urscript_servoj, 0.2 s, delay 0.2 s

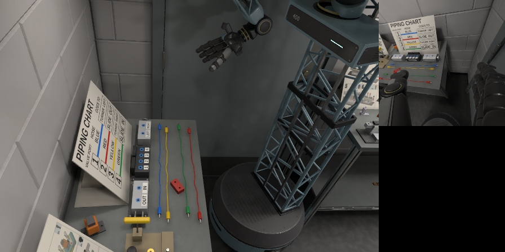R joints 32 75 -28 144 -46 -99 101, 387 -275 298, 82 -4 -58, -20 -96 -22, 152, tips 0 -92 176, 30 90 178, 0 90 178, -30 90 178. Torso joints 956. Camera 958 721 955, -34 -65 -68, -92 38 9
servoj([0.5662, 1.3111, -0.4957, 2.5094, -0.7969, -1.7337, 1.7641])
rq_move(0)
set_thumb([0.000, -0.092, 0.176])
set_index([0.030, 0.090, 0.178])
set_middle([0.000, 0.090, 0.178])
set_ring([-0.030, 0.090, 0.178])
set_torso([0.956])

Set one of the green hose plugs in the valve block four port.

servoj([0.3517, 1.3037, -0.4401, 2.4883, -0.7971, -1.5820, 1.6598])
